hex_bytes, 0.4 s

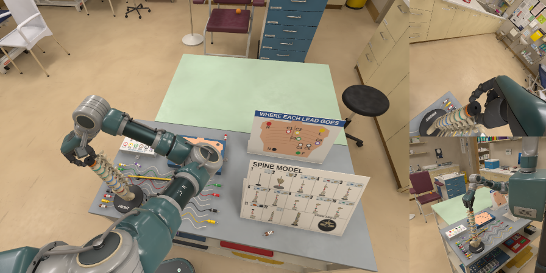R -410 577 328, -1 100 0, -99 -1 -11, 4, tips 1 33 124, 29 59 126, 7 44 70, -10 41 62, -21 40 56. Base. Camera 969, -4 82 58, 100 5 0

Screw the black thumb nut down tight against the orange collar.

800800800800800800FFF82C80E7D27DA8027EF800800800800800800800800800800800800
